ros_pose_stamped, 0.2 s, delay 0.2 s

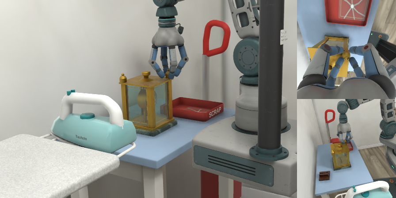R 503 -130 192, -1 0 -100, -85 53 1, 31, tips 0 -25 158, 25 0 157, 0 25 158, -24 0 157. Base. Camera -613 1124 560, 67 -69 -26, -72 -69 -4
pose: {position: {x: 0.5025, y: -0.1302, z: 0.1920}, orientation: {x: 0.485, y: -0.874, z: -0.002, w: 0.003}}
gripper: {position: 0.0307}
thumb: {thumb_x: 0.0000, thumb_y: -0.0247, thumb_z: 0.1579}
index: {index_x: 0.0248, index_y: 0.0000, index_z: 0.1570}
middle: {middle_x: 0.0000, middle_y: 0.0250, middle_z: 0.1576}
ring: {ring_x: -0.0245, ring_y: 0.0000, ring_z: 0.1571}
base: {forward: 0.0000, left: 0.0000, turn_left: 0.000}

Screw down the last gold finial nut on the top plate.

pose: {position: {x: 0.5020, y: -0.1300, z: 0.1921}, orientation: {x: 0.469, y: -0.883, z: -0.002, w: 0.002}}
gripper: {position: 0.0182}
thumb: {thumb_x: 0.0000, thumb_y: -0.0173, thumb_z: 0.1570}
index: {index_x: 0.0208, index_y: 0.0000, index_z: 0.1580}
middle: {middle_x: 0.0000, middle_y: 0.0200, middle_z: 0.1576}
ring: {ring_x: -0.0189, ring_y: 0.0000, ring_z: 0.1574}
